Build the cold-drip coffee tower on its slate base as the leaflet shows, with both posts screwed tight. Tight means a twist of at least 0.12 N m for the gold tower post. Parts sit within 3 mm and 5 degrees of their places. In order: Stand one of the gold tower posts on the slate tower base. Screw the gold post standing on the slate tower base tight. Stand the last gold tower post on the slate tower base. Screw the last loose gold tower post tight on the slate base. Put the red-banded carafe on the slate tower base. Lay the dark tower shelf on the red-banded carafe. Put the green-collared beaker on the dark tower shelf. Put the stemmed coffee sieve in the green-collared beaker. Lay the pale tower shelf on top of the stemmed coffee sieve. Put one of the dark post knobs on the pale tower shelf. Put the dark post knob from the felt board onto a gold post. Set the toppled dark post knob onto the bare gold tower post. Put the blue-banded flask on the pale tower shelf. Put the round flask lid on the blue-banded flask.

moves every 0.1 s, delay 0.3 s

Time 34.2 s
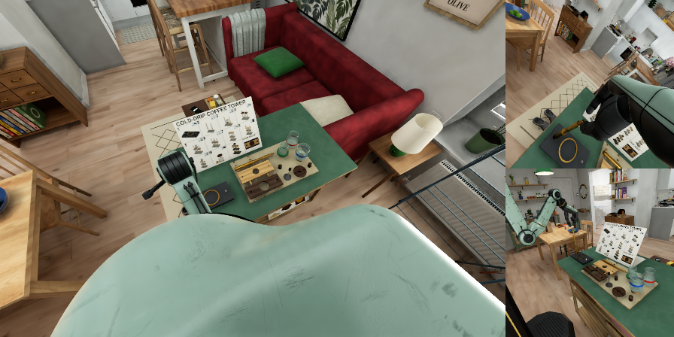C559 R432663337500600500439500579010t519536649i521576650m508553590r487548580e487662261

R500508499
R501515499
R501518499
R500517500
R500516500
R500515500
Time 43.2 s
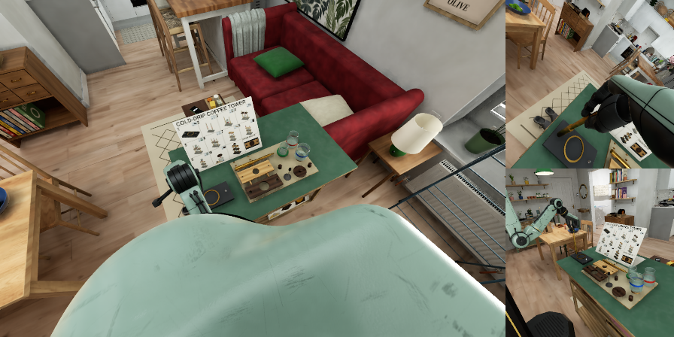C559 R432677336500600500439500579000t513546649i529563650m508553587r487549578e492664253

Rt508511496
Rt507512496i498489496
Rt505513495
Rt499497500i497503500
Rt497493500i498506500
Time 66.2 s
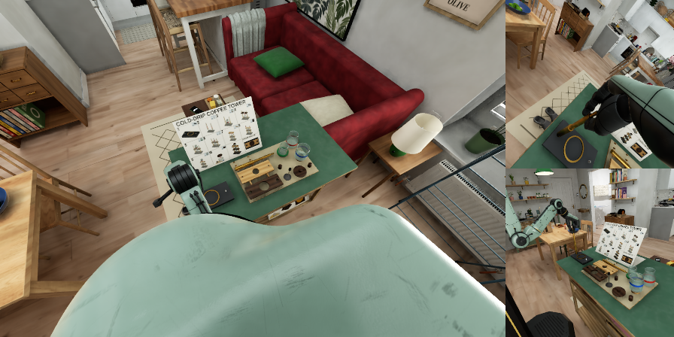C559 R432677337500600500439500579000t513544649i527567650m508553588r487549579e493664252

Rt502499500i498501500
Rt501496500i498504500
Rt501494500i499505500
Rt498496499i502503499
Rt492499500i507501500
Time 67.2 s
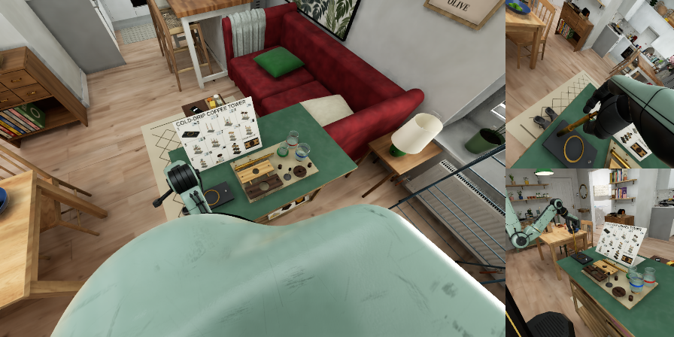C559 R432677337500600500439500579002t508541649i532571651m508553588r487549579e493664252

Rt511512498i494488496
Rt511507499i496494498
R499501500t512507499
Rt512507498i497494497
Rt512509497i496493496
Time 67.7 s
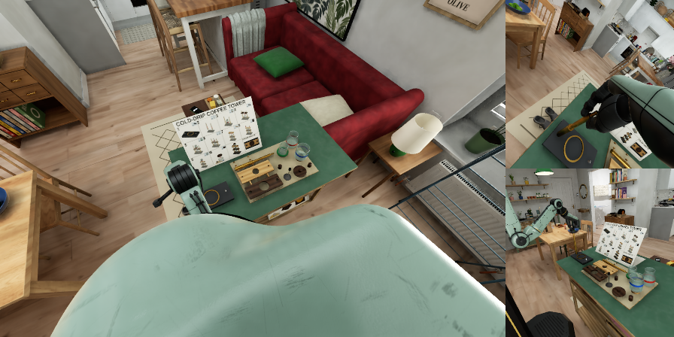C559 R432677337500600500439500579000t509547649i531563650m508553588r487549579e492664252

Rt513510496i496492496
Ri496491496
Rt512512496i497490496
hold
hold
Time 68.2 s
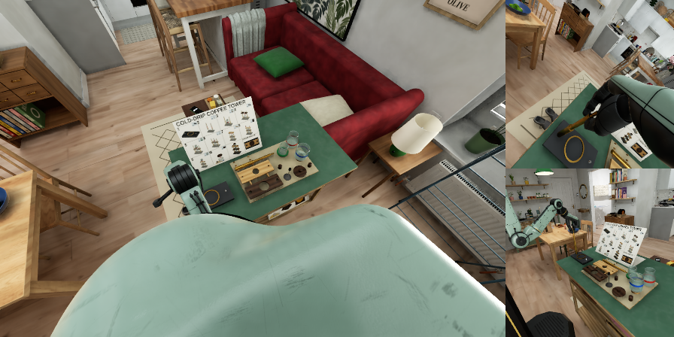C559 R432677337500600500439500579000t514544649i526567650m508553587r487549579e493664252

Rt501497499i498503500
Rt499494500i498506500
Rt497494500i499506500
Rt493497500i504502500
Rt489502500i510498500
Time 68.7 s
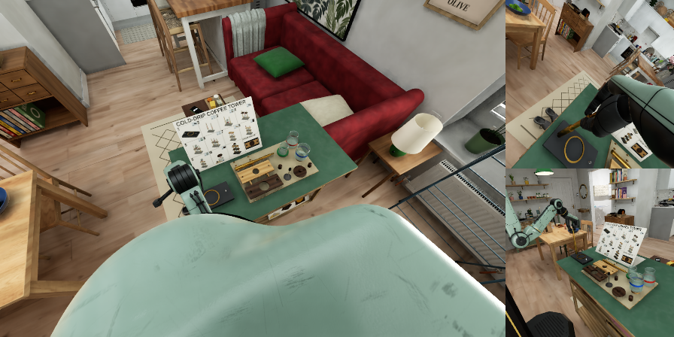C559 R432677337500600500439500579002t522541648i521571650m508553587r487549579e493664252

Rt487506500i512494500
Rt491508500i509493500
Rt498509500i502492499
Rt507511499i496489498
Rt511512498i494487496
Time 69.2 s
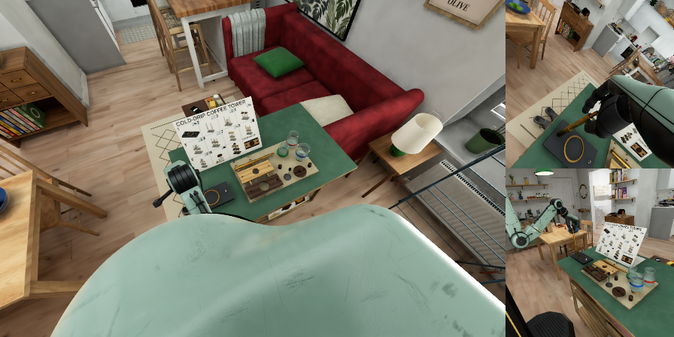C559 R432677337500600500439500579000t507543649i534569650m508553588r487549579e493664252

Rt512507499i496493498
hold
Rt511506498i497494497
Rt511508497i496493496
Rt512509497i496492496
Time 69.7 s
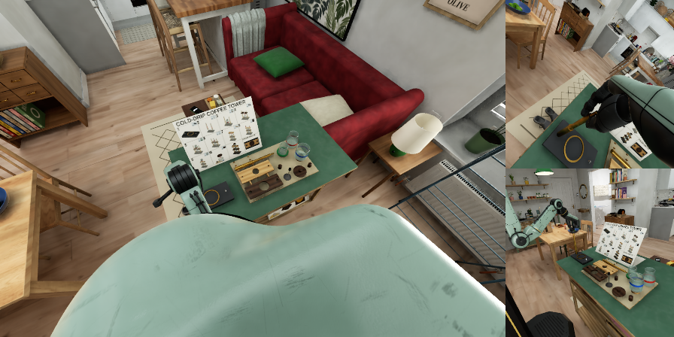C559 R432677337500600500439500579000t510548649i531563650m508553588r487549579e493664252

Rt512510496i496491496
Rt511512496i496490496
Rt511513496
hold
Rt503499500i499502500
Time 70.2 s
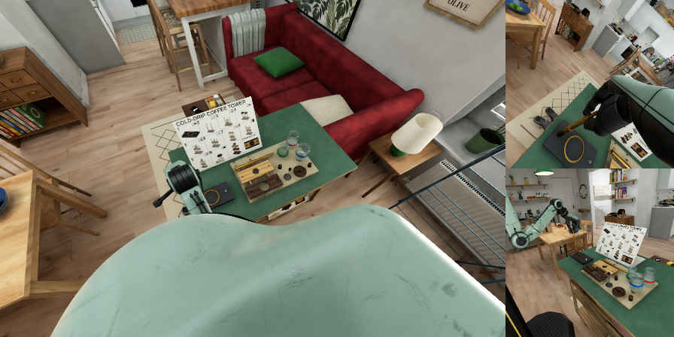C559 R432677337500600500439500579000t516543649i525568650m508553588r487549579e493664252

Rt501495500i499505500
Rt500494500i499505500
Rt496496500i502503500
Rt491500500i508500500
Rt487505500i512496500
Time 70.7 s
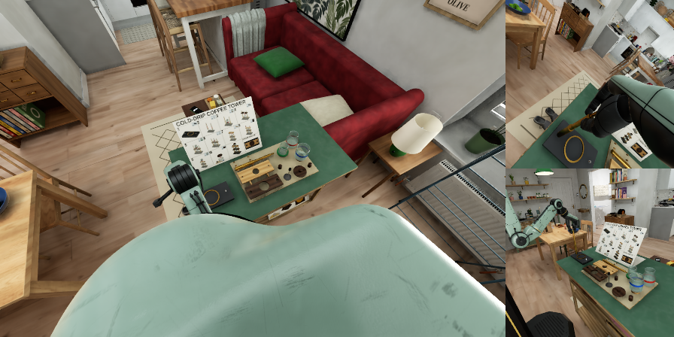C559 R432677337500600500439500579005t521539649i521573650m508553588r487549579e493664252

Rt488508500i510493500
Rt495508499i504492499
Rt504510499i498490498
Rt511512498i495488496
Rt513508499i495491498
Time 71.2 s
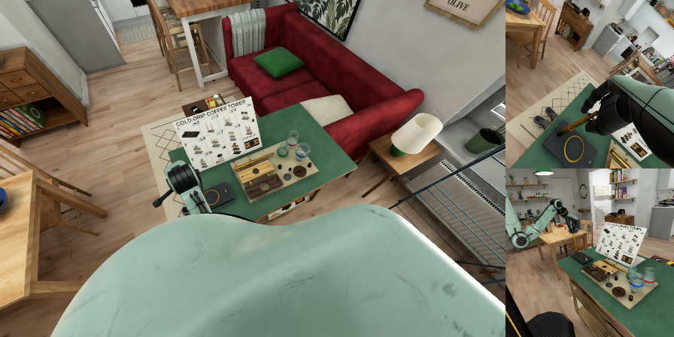C559 R432677337500600500439500579000t506542649i534569651m508553588r487549579e493664252

Ri496494498
hold
Rt512508498i497493497
Rt512509497i496493496
Rt513510496i496492496
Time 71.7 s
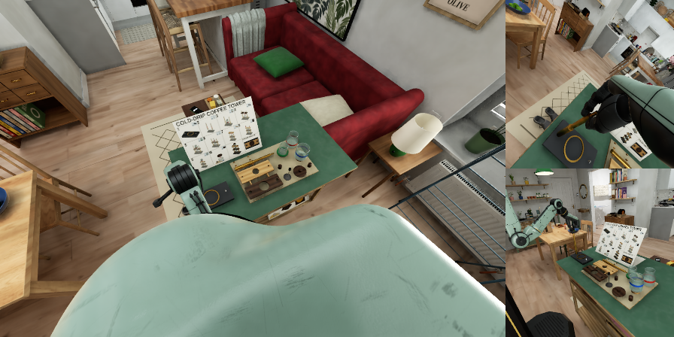C559 R432677337500600500439500579000t510546649i530564650m508553588r487549579e493664252

Rt512512496i496491496
hold
Rt509514495
Rt503499499i498502500
Rt501496500i498504500
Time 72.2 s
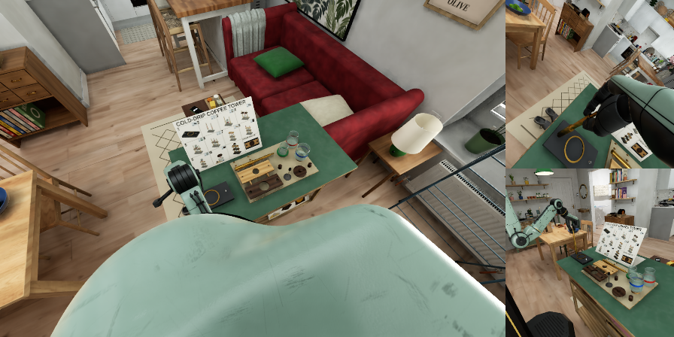C559 R432677337499600500439500579000t518543649i524568650m508553587r487549579e493664252

Rt499494500i498506500
Rt497496500i500504500
R500501500t493498500i506501500
Rt488503500i510497500
Rt487507500i512494500
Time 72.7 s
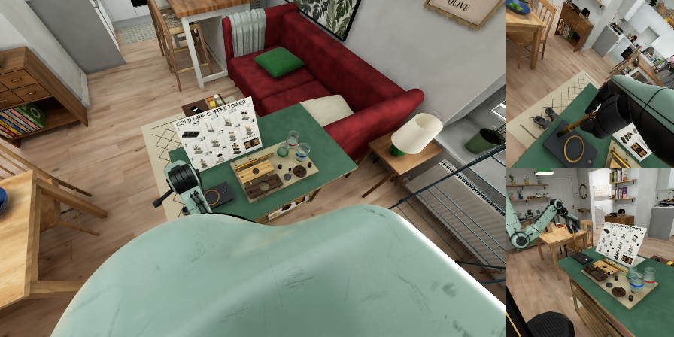C559 R432677337500600500439500579005t521539649i521573650m508553588r487549579e493664252

Rt492508500i507493500
Rt501509499i501491498
Rt508512499i495488497
Rt511512498i494487496
Rt512507499i496493498
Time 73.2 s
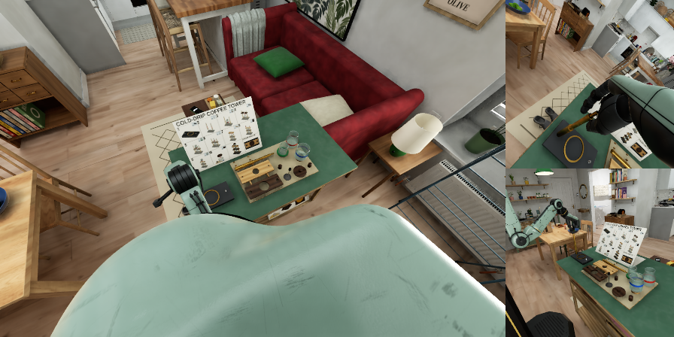C559 R432677337500600500439500579000t507545649i534566650m508553588r487549579e493664252

Ri497494497
Rt512508498i497494497
Rt512509497i496493496
Rt512510496i496492496
Rt512511496i496491496
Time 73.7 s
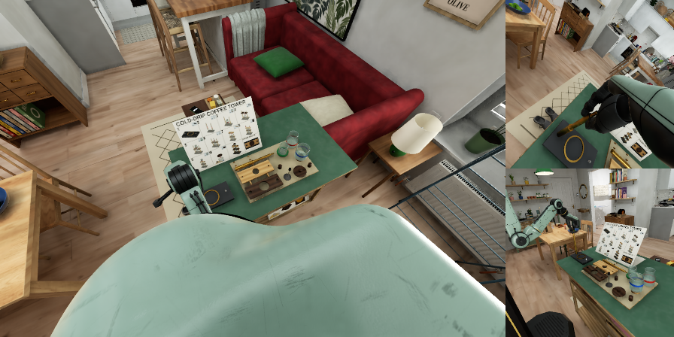C559 R432677337500600500439500579000t511546649i530564650m508553588r487549579e493664252

Ri496490496
Rt509513496
hold
Rt500497499i498503500
Rt499494500i499506500
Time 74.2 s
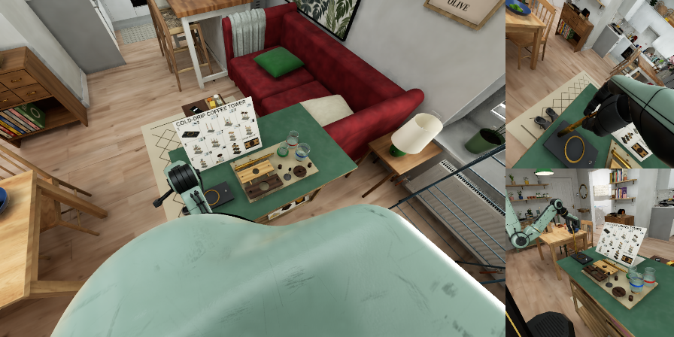C559 R432677337499600500439500579000t519543649i524568650m508553587r487549579e493664252

Rt498494500
Rt494496500i503503500
Rt489501500i508499500
Rt487505500i512495500
Rt489507500i510493500
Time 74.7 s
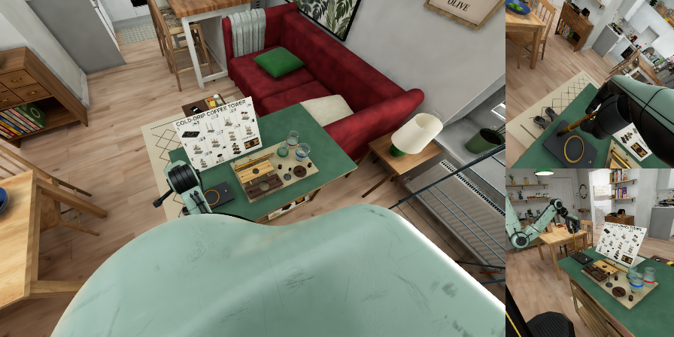C559 R432677337500600500439500579007t520538649i522574650m508553588r487549579e493664252

Rt497509499i504492499
Rt506511499i497489498
Rt511513498i494487496
Rt512508499i495492497
hold
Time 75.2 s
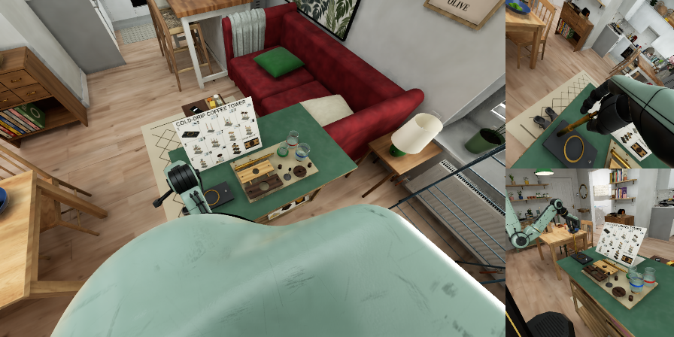C559 R432677337500600500439500579000t508547648i533564650m508553588r487549579e493664252

Rt512507498i497494497
Ri496493497
Rt512509497i496492496
Rt512511496i496491496
Rt512512496i497490496
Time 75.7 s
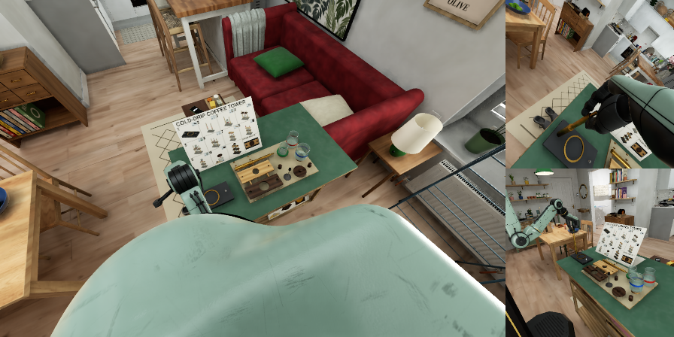C559 R432677337500600500439500579000t511545649i529565650m508553588r487549579e493664252

Ri497489496
hold
Rt503499500i497502500
Rt502496500i498504500
Rt501495500i499505500
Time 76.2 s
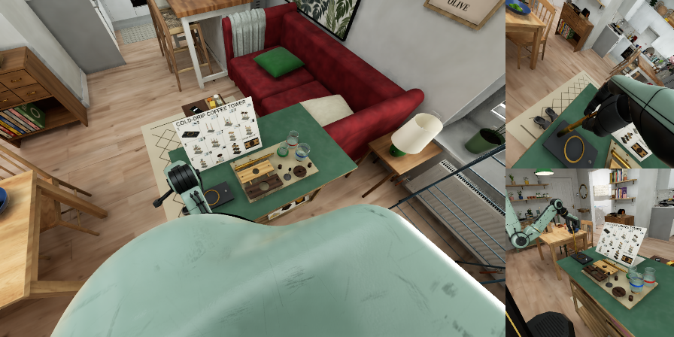C559 R432677337500600500439500579000t519543649i523569651m508553588r487549579e493664252

R500501500t498496500i502503500
Rt492499500i507501500
Rt488504500i511497500
Rt487507500i511494500
Rt494508499i506493499
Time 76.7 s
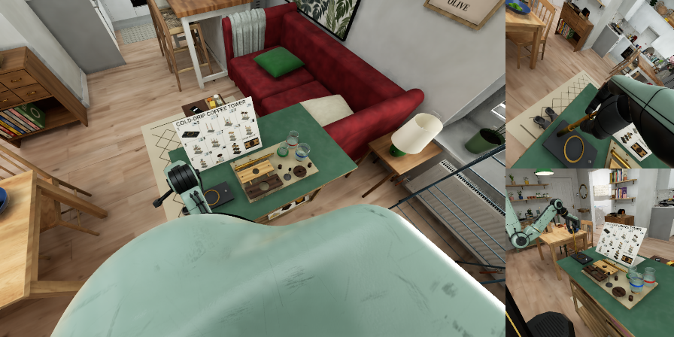C559 R432678337500600500439500579007t517537649i524574651m508553588r487549579e493664252

Rt502510499i499491498
Rt510512498i495488497
Rt511512498i494487496
Rt511507499i496493498
Rt512507498
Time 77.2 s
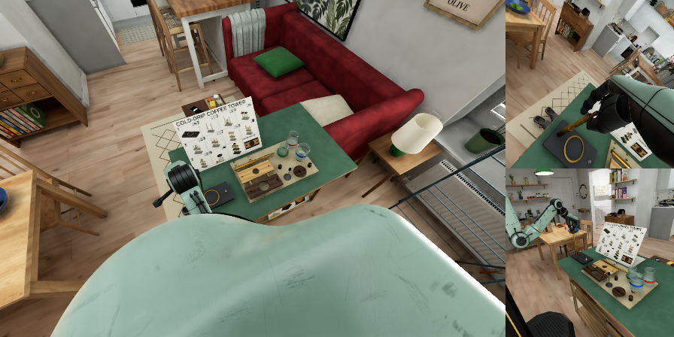C559 R432678337500600500439500579000t508547649i532563649m508553588r487549579e493664252

Ri497494497
Rt512509497i496493496
Rt512510497i496492496
Rt512511496i496491496
Rt512512496i497489496
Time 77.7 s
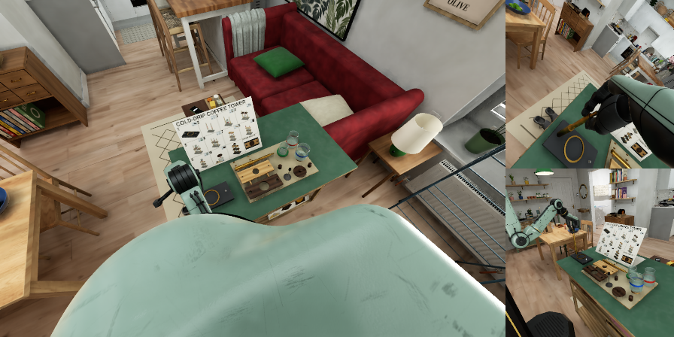C559 R432678337500600500439500579000t511545649i528565650m508553588r487549579e493664252

Rt510513495
Ri500488496
Rt501497500i499503500
Rt499494500i499506500
Rt497494500
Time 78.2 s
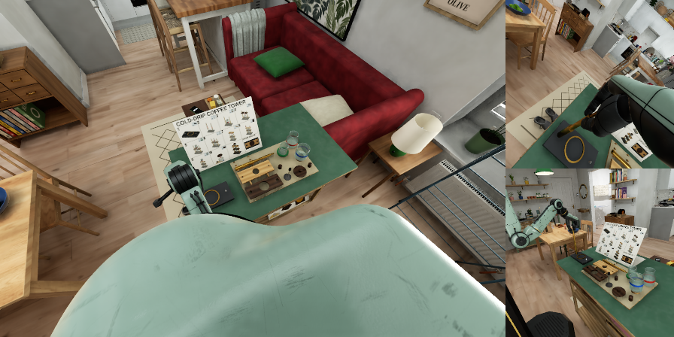C559 R432677337499600500439500579000t521543649i522569651m508553587r487549579e493664252

R500501500t493497500i504502500
Rt488502500i509498500
Rt487506500i512494500
Rt491508500i509493500
Rt499509500i502492499
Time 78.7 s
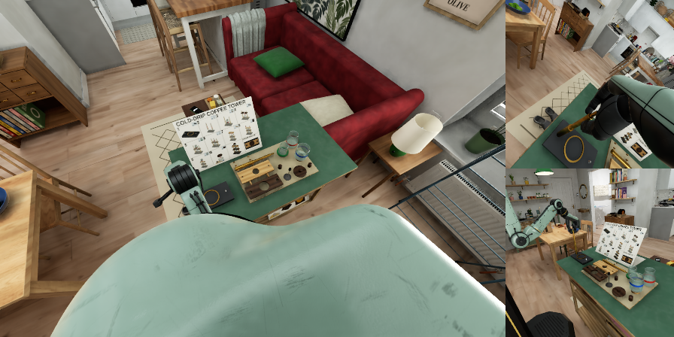C559 R432678337500600500439500579006t515538649i526573651m508553588r487549579e493664252

Rt507511499i496489497
Rt511512498i494487496
Rt512508499i496493498
hold
Rt511506498i497494497
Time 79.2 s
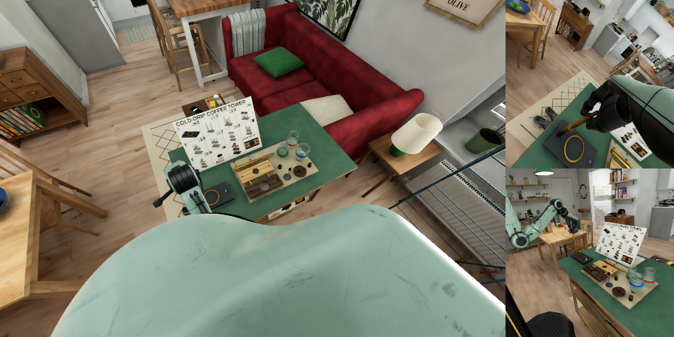C559 R432678337500600500439500579000t510548649i531562650m508553588r487549579e493664252

Rt511507497i496493496
Rt510508497i495493496
Rt510510496
Rt510511496i496490496
hold
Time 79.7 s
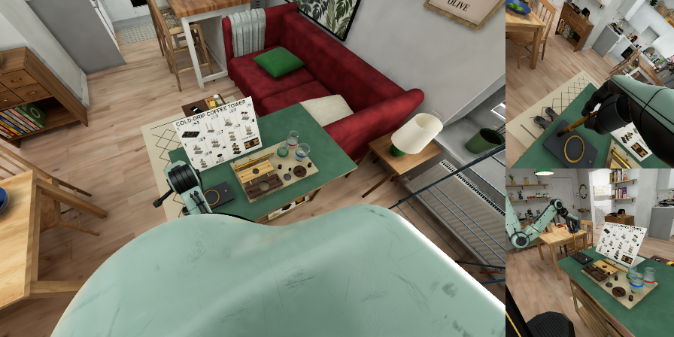C559 R432678337499600500439500579000t514545649i528566650m508553588r487549579e493664252

Rt506513495
Rt500498500i499502500
Rt498494500i499505500
Rt498494500i499506500
Rt495496500i502503500
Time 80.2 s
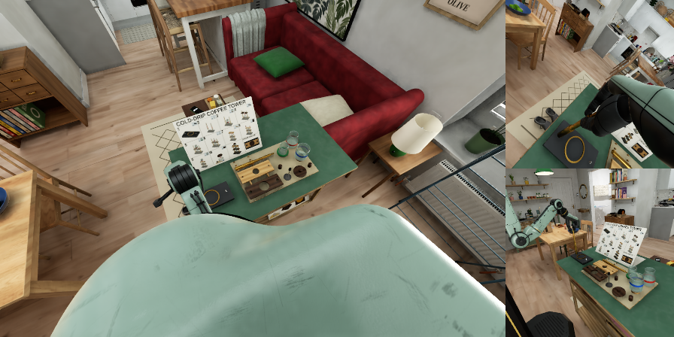C559 R432678337499600500439500579000t523543649i522569650m508553587r487549579e493664252

Rt491500500i508500500
Rt487505500i512495500
Rt488507500i511493500
Rt495508499i505493499
Rt504510499i498490498
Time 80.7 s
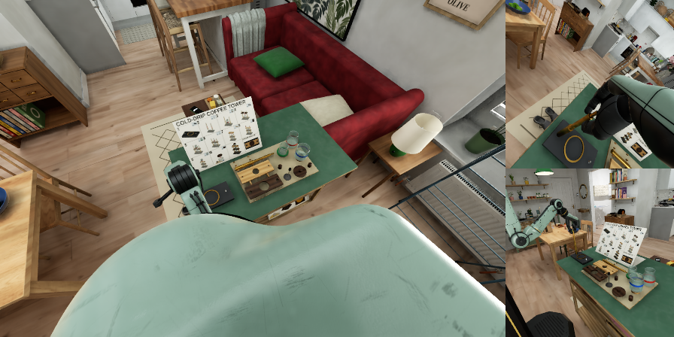C559 R432678337500600500439500579005t512539649i529573651m508553588r487549579e493664252

Rt510512498i494487496
Rt512508499i494491497
Ri496494498
Rt512507499
Rt511508498i497493497
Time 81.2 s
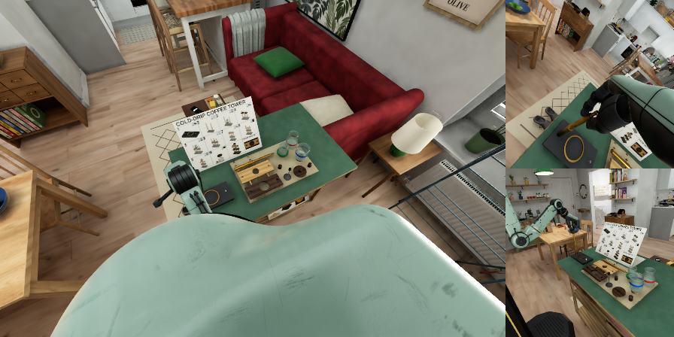C559 R432678337500600500439500579000t509547648i532562649m508553588r487549579e493664252

Rt511509497i496492496
Rt512510496i496492496
Rt512512496i496491496
Rt511513496
Ri498488496
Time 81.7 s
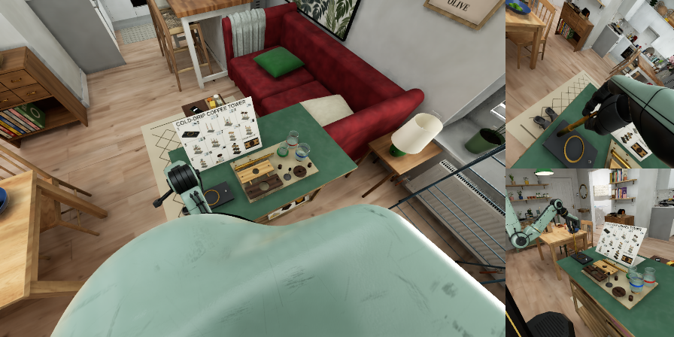C559 R432678337500600500439500579000t513544649i527566650m508553588r487549579e493664252

Rt504499500i498502500
Rt502496500i498504500
Rt501494500i499505500
R500501500t498496500i500504500
Rt493499500i505501500
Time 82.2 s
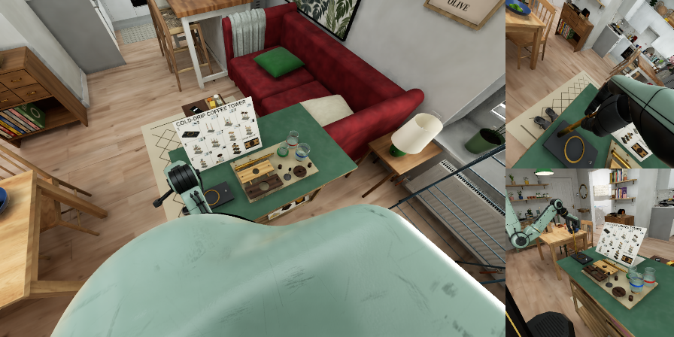C559 R432678337500600500439500579002t521541649i522571651m508553587r487549579e493664252

Rt488503500i510497500
Rt487507500i512494500
Rt492508499i508493499
Rt501510499i501491499
Rt509512498i496488497
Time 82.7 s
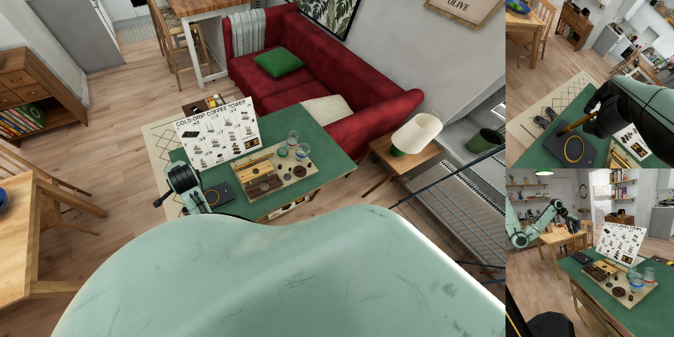C559 R432678337500600500439500579003t509540649i531571651m508553588r487549579e493664252

Rt511512498i494487496
Rt512507499i496493498
hold
Rt512507498i497494497
Rt512508497i496493496
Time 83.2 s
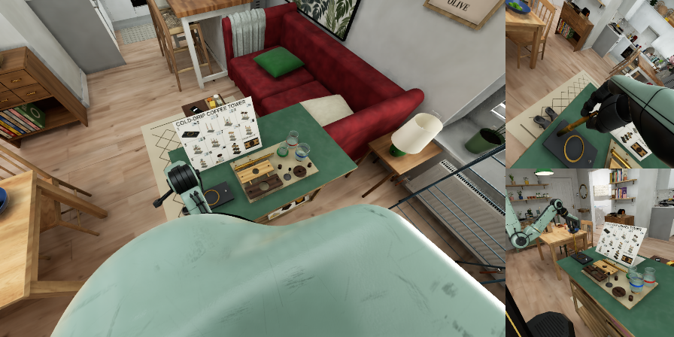C559 R432678337500600500439500579000t509548649i531562650m508553588r487549579e492664252

Rt513509497i496493496
Rt512511496i495491496
Rt512512496
hold
hold
